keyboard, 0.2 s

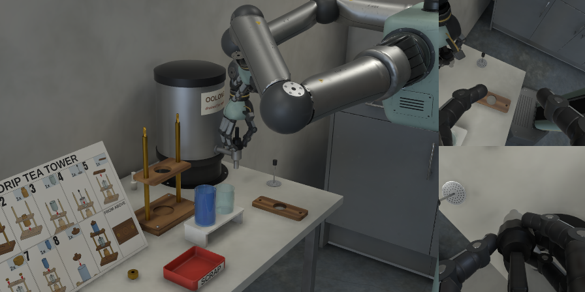R 67 685 1729, -1 100 1, -90 -1 -43, 35, tips 0 -23 144, 23 19 146, 0 30 147, -23 16 145. L 142 443 1516, 41 65 64, 91 -24 -34, 54, tips 0 37 145, 23 -99 132, 0 -35 147, -23 -99 132. Base. Camera 1594, 1 37 93, 100 -1 0

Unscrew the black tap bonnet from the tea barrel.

R> a1 r1 q24 x15 thumb 0 -2 1 index 0 1 0
